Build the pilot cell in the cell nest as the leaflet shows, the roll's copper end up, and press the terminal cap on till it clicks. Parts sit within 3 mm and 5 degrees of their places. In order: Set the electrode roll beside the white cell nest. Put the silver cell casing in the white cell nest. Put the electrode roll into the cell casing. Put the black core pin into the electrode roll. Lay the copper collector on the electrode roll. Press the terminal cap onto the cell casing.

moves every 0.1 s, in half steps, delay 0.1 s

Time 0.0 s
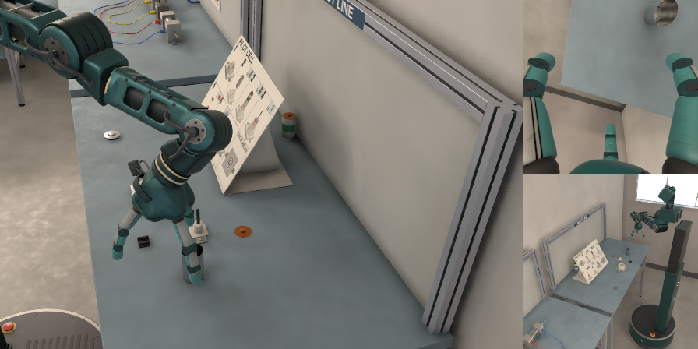C536 R464669430500600500599500517148t500416653i573542653m427542653e428593465

hold
R500502497500498500500t500506500i495497500m505497500
R501508493501494499500t500512500i490494500m510494500
R501520484501488496500t500511500i490494500m510494500
R501532472501482493500t500509500i491495500m509495500e487554494
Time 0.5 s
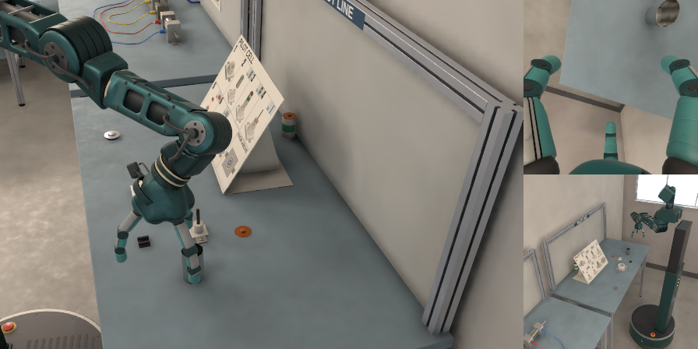C536 R464671428501600501598499521130t500427653i563537653m437537653e427595465

R498540466500478492500t500506500i491495500m509495500e474598496
R490546467499478489500t500505500i491495500m509495500
R483548468499480489500t500505500i491495500m509495500
R473550470505482483500t500507500i491495500m509495500
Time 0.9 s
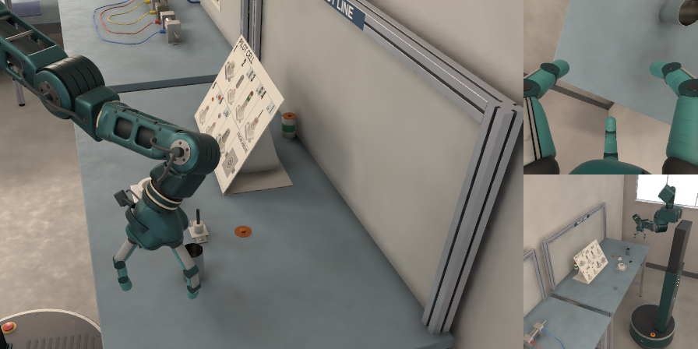C536 R463680422508600502593492536109t500434653i553531653m447531653e421615464

R463550472510484480500t500508500i491495500m509495500
R462550479516488477500t500508500i490494500m510494500
R470542486518492474500t500508500i490494500m510494500
R478534491517496472500t500508500i490494500m510494500
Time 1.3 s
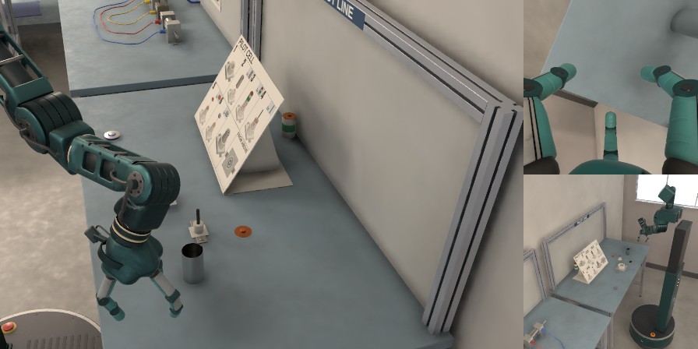C536 R456690417523596513587473542085t500444653i542524653m458524653e409630461

R481530494514498472500t500508500i489494500m511494500
R487520496510500480500t500509500i495497500m505497500
R493512499508500485500t500512500i495497500m505497500
R499504499t500512500
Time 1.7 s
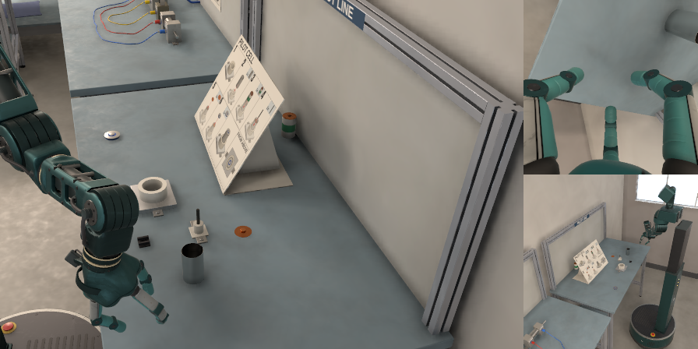C536 R454694417537591520581458540066t500453653i534519653m466519653e402636460

Rt500503499i493496498m507496498
Rt500512497i482490494m518490494
Rt500503499i498499499m502499499
R499500501t500502501i505503502m495503502
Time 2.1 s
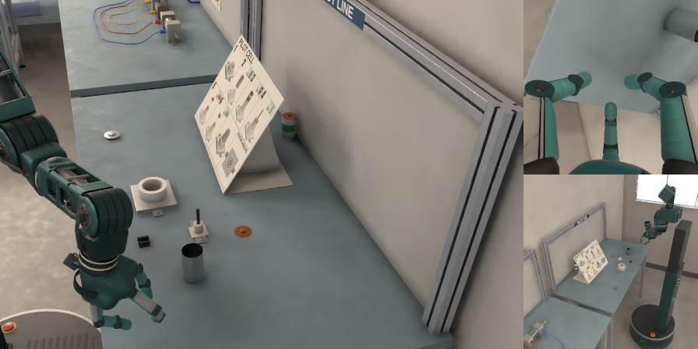C536 R454695417538590521581456540038t500467651i521512650m479512650e401637460

B504500506
Ri505503501m495503501 B512500518
B522501533
B531501546
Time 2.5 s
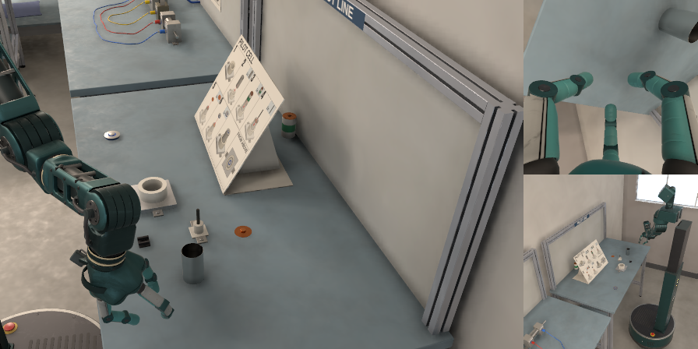C536 R461694423538590523578456543053t500464653i530517652m470517652e407637464

R510504507 B539502556
B545503566
B549503573
R500498503 B552504576
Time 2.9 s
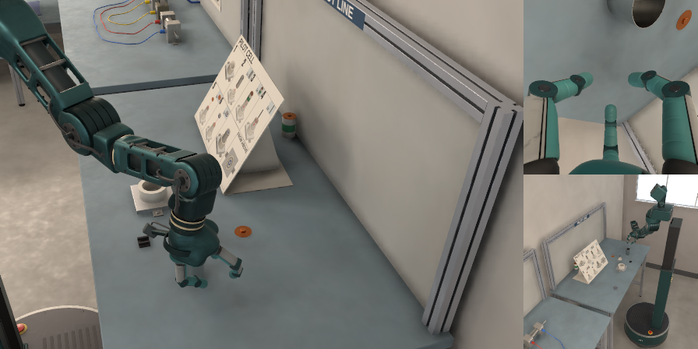C536 R493695452532590530569456557054t500465653i530518652m470518652e431637482

R500498503 B553504578
B553504577
B550503571
B545503565
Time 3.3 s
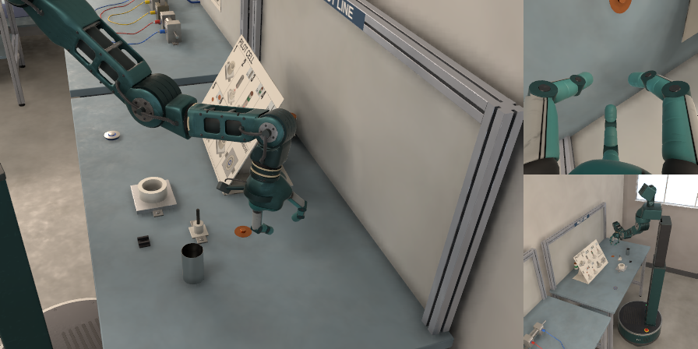C536 R522695495525590536555456571054t500465653i530518652m470518652e455637510

B538502557
B531502545
R494496495 B522501531
R495498493 B513501518
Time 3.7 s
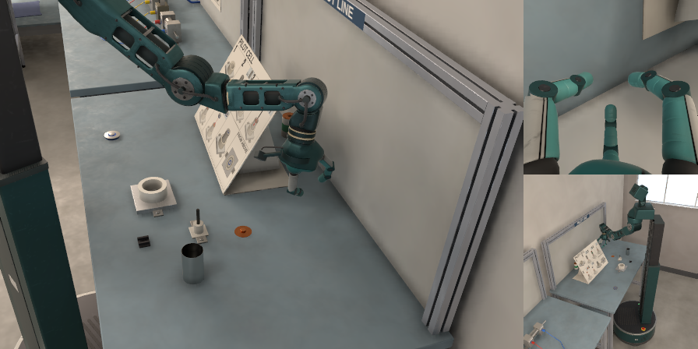C536 R535695524520590539545457578054t500465653i530518652m470518652e466637530

R497500492501500499500
hold
hold
R499498499
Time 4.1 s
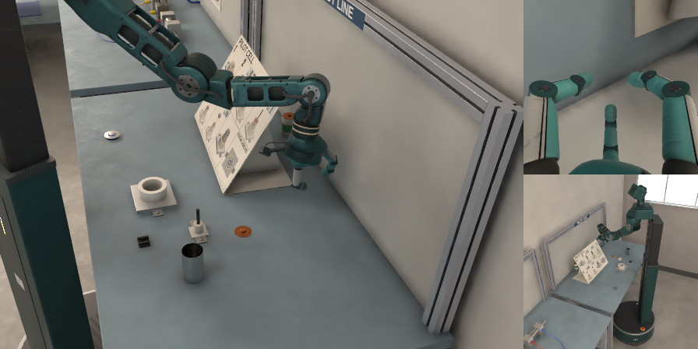C536 R535695525520590539544456578054t500465653i530518652m470518652e467637531

hold
hold
hold
hold
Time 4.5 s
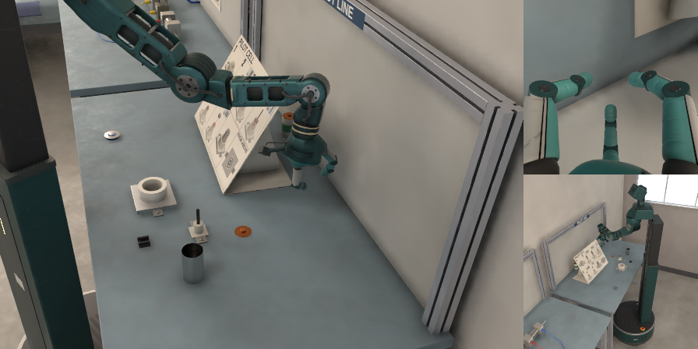C536 R535695526520590539544456578054t500465653i530518652m470518652e467637531

hold
R506502508501506499500
R515508519503514500500
R524512533506526500500
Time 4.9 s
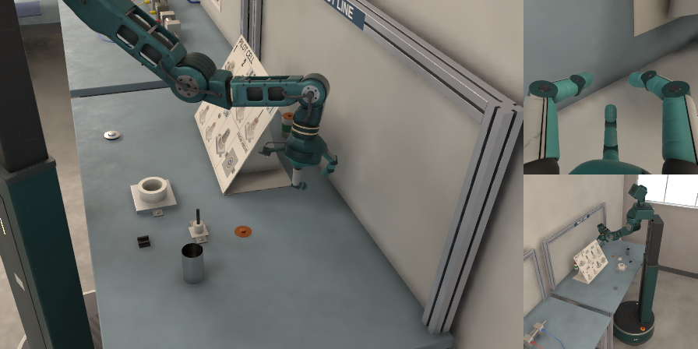C536 R536696527522589539547455576054t500465653i530518652m470518652e468636532

R530512541508532500500
R531510547508536500500
R525508547510536501500
R518506551510536504500
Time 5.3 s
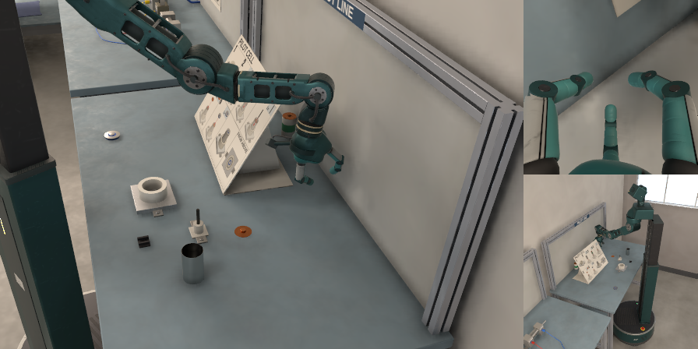C536 R543698536531587538564451559054t500465653i530518652m470518652e471633535

R511504556510534507500
R503504565512532511500
R495502571512532514500
R487500583514530518500
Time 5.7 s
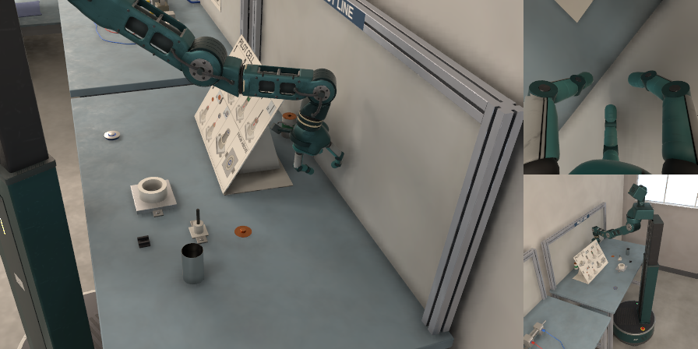C536 R544699549535586537579452538054t500465653i530518652m470518652e473630540

R479500595511524521500
R473500602510518519500
R469498604508512518500
R467498599505508515500
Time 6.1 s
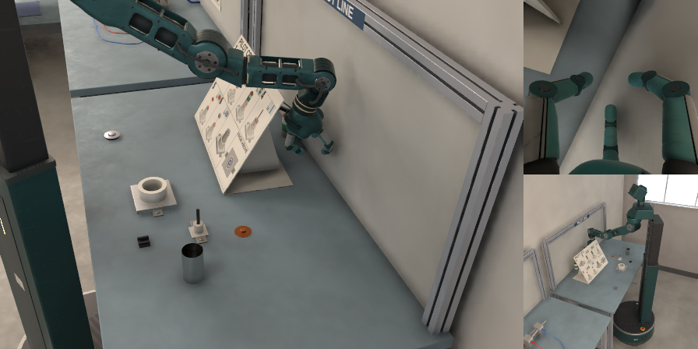C536 R539699569528588538590462523054t500465653i530518652m470518652e473630549

R470498596501504511500
R470500594498502509500
R471500589496500504500
R473502586493500502500
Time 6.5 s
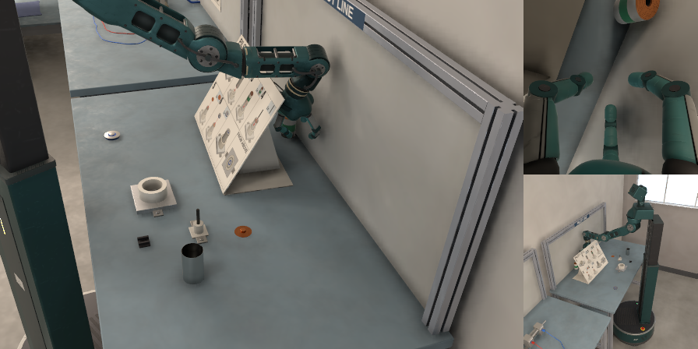C536 R533699589523590536592468521054t500465653i530518652m470518652e471631560

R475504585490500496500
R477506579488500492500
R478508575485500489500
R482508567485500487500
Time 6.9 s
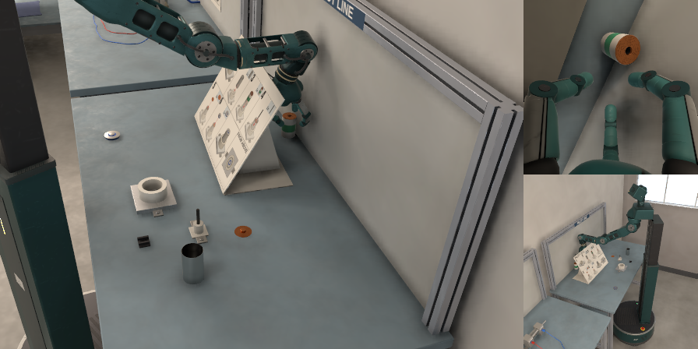C536 R528700605527592528591466524054t500465653i530518652m470518652e467633571

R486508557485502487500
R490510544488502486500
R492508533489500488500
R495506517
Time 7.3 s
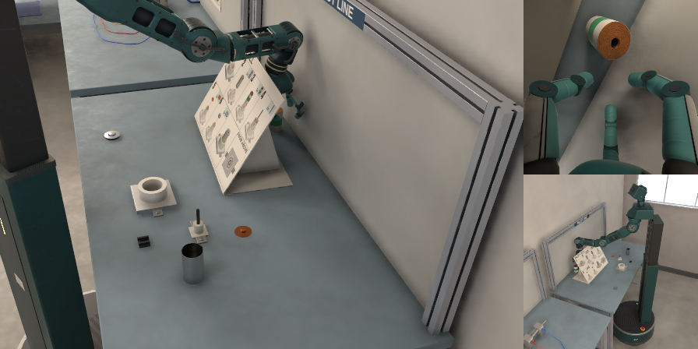C536 R526701614535592519588460526054t500465653i530518652m470518652e464634577

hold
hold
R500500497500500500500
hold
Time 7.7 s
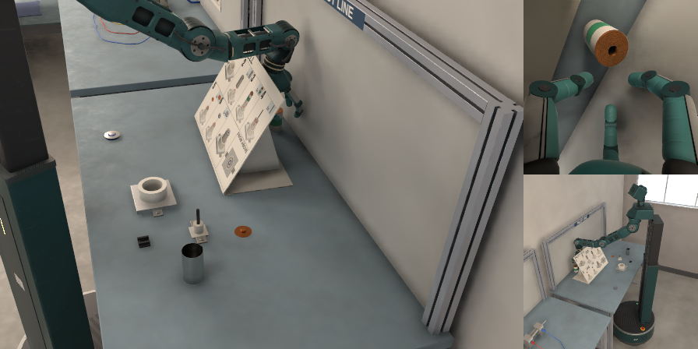C536 R526702616537591518587459527054t500465653i530518652m470518652e462634579

hold
R497496503501506501500
R495492506502512504500
R490488508502518507500
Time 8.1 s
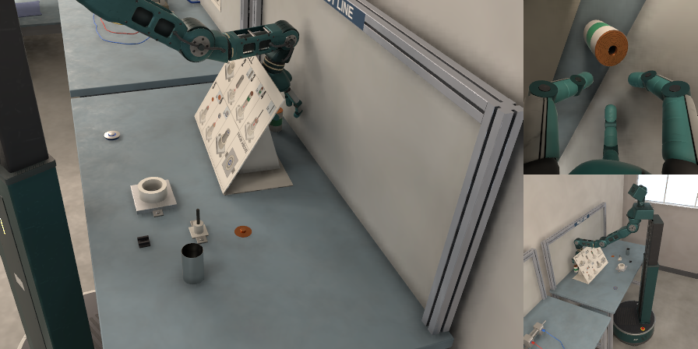C536 R525701616537592517589460523054t500465653i530518652m470518652e462634579

R488486511502522507500
R486488512505522507500
R488488513505522507500
R489490512505522507500
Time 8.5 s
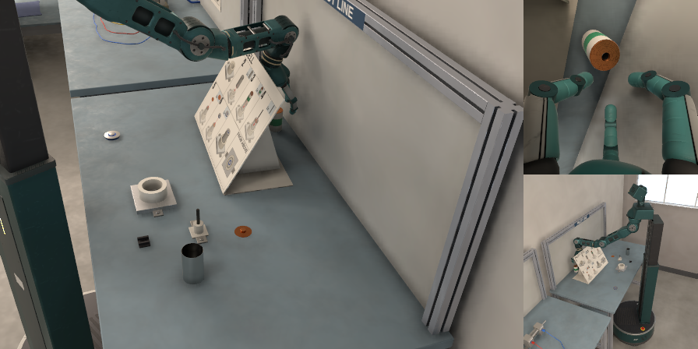C536 R523699618534593513593464508054t500465653i530518652m470518652e462634580

R489490515505524507500
R489494515505524507500
R488496516502522507500
R488500516502522507500
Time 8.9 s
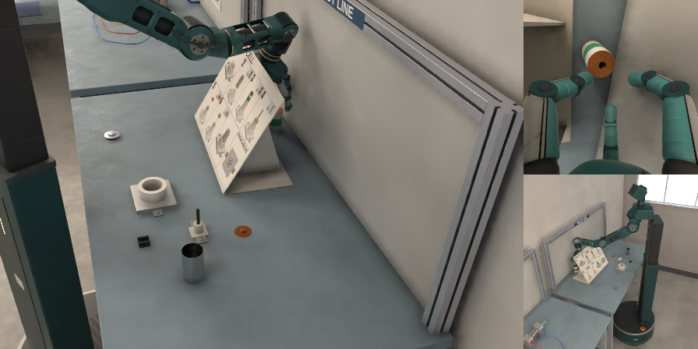C536 R521697621532594510595469491054t500465653i530518652m470518652e462634581

R488502516500522506500
R491504513502524504500
R491506513500524503500
R492510512499524501500
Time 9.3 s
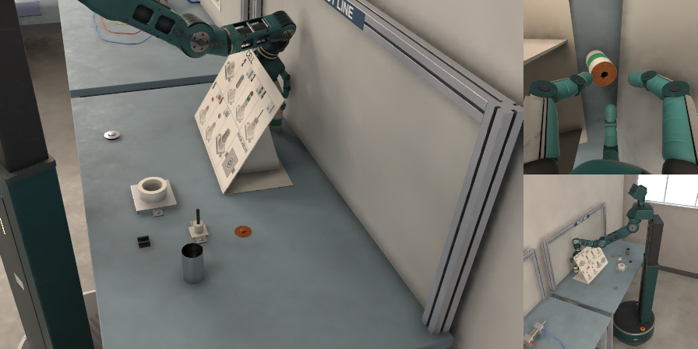C536 R518698624530595505593472475054t500465653i530518652m470518652e461633582

R491512510499524501500
R493514507499524499500
R496516504497522494500
R497512503497518494500
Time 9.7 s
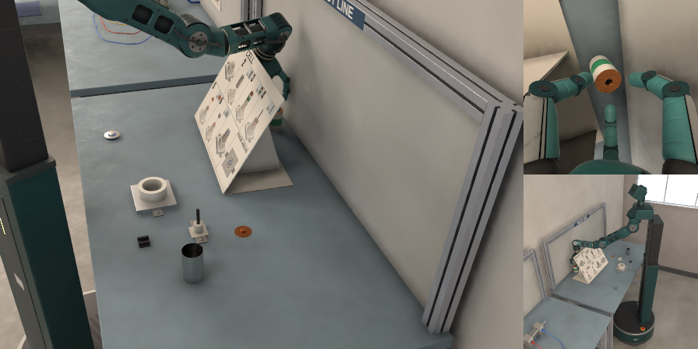C536 R517701625531595498587471460054t500465653i530518652m470518652e459635584

R497508503497514494500
R499504501498508496500
hold
hold
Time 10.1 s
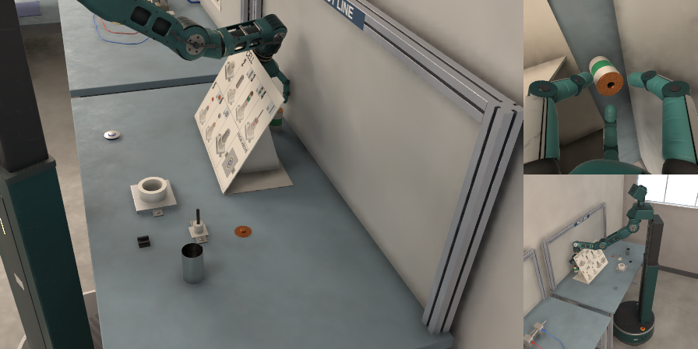C536 R517702626533594495583468455054t500465653i530518652m470518652e458636584

hold
R503514500
R504526501503500500500
R504532501
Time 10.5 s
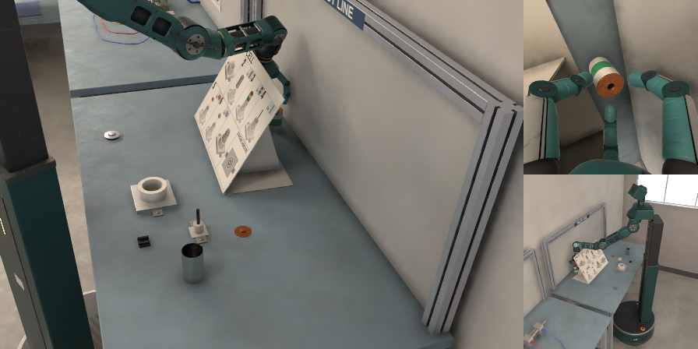C536 R517705626533594495583468455054t500465653i530518652m470518652e458635584

R501526501t500504499i498499500m502499500
R500516500t500506499i496498500m504498500
R500508500t500506500
R500502500t500504500i496498500m504498500
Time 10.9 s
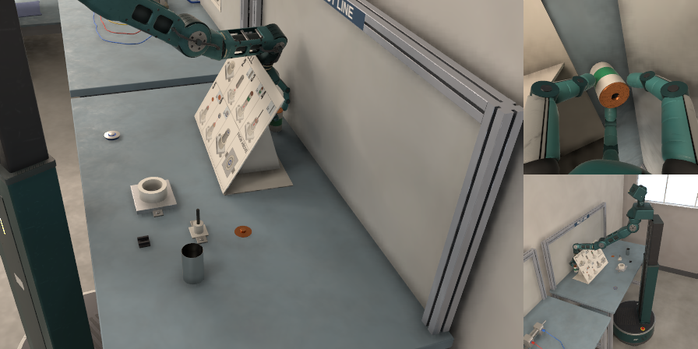C536 R517709626533594496583468455046t500470652i528516652m472516652e459634585

Rt500504500i496498500m504498500
Rt500505500i496498500m504498500
Rt500500501i501500500m504498500
Rt500503498i495497498m504498498
R501492496t500509496i487493495m511493495
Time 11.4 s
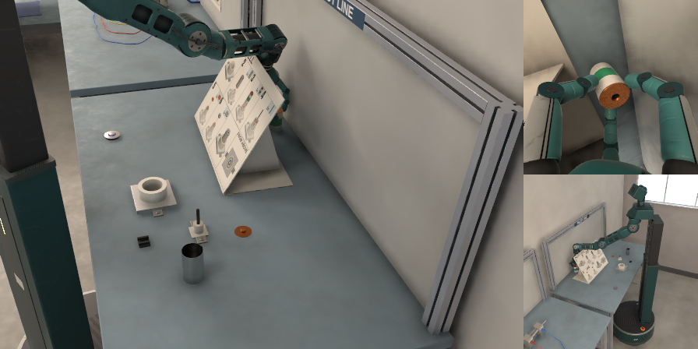C536 R517709626533594496583468455041t500472653i527515653m475514653e459634585

R502482489499502501500t500511495i485491494m513493494
R504476477497504503500t500511496i485491494m514492494
R505476461496506507500t500511496i484491493m516491493
R508476446496510507500t500512496i482490492m518490492
